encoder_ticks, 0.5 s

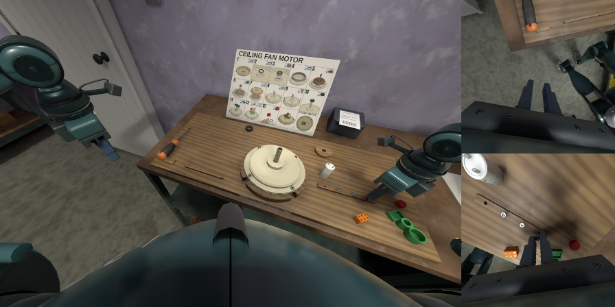R joints 64 95 -75 123 86 -79 5, 314 -416 57, 0 0 -100, 40 -92 0, 10. L joints 123 70 -114 121 103 -91 3, 371 303 174, 1 0 -100, -71 -71 0, 20. Torso joints 388. Base. Head 0 48. Camera 108 0 464, 67 0 -74, 0 -100 0
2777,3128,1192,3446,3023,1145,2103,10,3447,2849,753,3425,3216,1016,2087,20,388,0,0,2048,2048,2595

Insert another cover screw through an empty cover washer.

2811,2972,1259,3543,3025,1015,2336,0,3447,2849,753,3425,3216,1016,2086,20,388,0,0,2048,2047,2594
